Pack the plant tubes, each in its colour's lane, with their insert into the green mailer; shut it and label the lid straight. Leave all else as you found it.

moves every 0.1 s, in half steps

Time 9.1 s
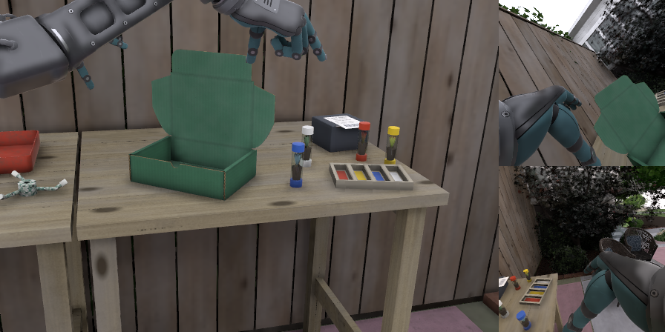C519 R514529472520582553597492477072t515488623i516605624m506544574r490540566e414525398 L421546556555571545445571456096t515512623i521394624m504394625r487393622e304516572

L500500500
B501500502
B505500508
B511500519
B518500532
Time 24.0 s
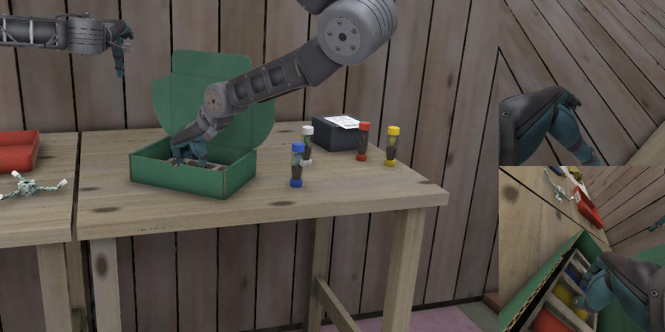C519 R470605543511595528410498543011t514529624i515566625m507545568r490541561e540514464 L423546596507571571493571430096t515512623i521394624m504394625r487393622e329516523

Rt501494500i500501500m500497505r500499505
R502492500i500498500m500499505r500500504
R502482498498502500500m500500505
R507466491494504501500t500502500i500498500m500500502
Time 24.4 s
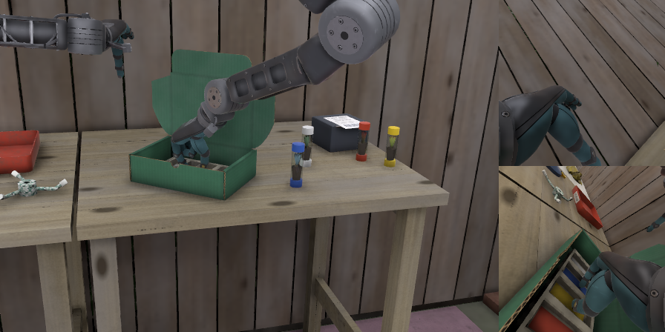C519 R470603543512595527410499543015t515524624i515565625m507543572r490540565e541514463 L423546596507571571493571430096t515512623i521394624m504394625r487393622e329516523

R512454479490504503500t500504500m499501502
R524442464483508504500t500505500
R535436452477512504500
R546436443471514507500
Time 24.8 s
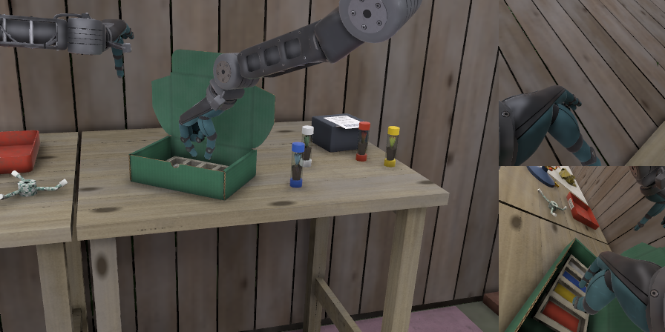C519 R476590534511599513413503549010t515529624i515565625m506544574r490540566e547505459 L423546596507571570493571430096t515512623i521394624m504394625r487393622e329516523

R555438442469516509500
R562440446467516510500
R568444451467516510500
R573450460466516512500
